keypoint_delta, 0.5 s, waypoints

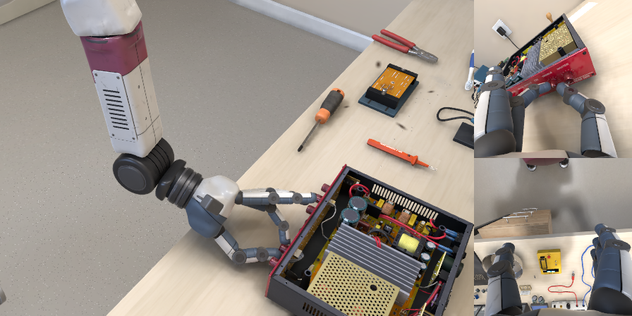R -328 480 157, 0 100 0, 57 0 82, 126, tips 0 -75 145, 23 74 147, 0 74 147, -23 74 147. L 93 587 404, 87 32 -36, -49 61 -63, 8, tips 0 15 144, 23 -85 143, 0 -11 145, -23 -78 145. Camera 630, 4 71 70, 100 -5 0

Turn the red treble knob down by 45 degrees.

R500500500 L490500505498503499502497505t500502500i500501501m500497500r500497499
